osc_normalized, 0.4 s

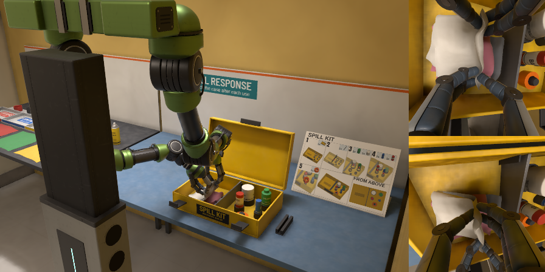R 571 -43 909, -7 -22 -97, 1 -98 22, 0, tips 0 -8 145, 12 7 146, -12 8 147. L 478 -43 909, 29 -20 -94, 1 -98 21, 0, tips 0 9 145, 12 -5 146, -12 -7 145. Base. Camera -684 -814 1736, 77 51 -38, 55 -84 -1

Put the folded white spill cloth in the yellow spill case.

[-0.001, -0.115, -0.098, -0.196, 0.006, -0.002, 1.00, 0.000, 0.000, 0.000, 0.000, 0.000, 0.000, 0.000, 0.000, 0.000, 0.003, -0.119, -0.097, -0.198, -0.003, 0.000, 1.00, 0.000, 0.000, 0.000, 0.000, 0.000, 0.000, 0.000, 0.000, 0.000, 0.000, 0.000, 0.000]
